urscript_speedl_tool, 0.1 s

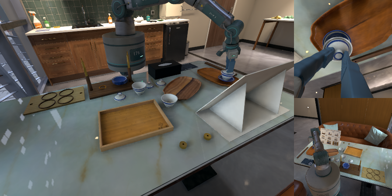R 527 358 843, 25 96 15, 21 -20 96, 24. Base. Camera 1187, -2 56 83, 100 3 0

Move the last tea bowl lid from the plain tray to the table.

speedl(in_tool([-0.014, 0.016, -0.065, 0.00, 0.00, 0.00]), a=5)
rq_move(255)
set_base([0.000, 0.000, 0.00])
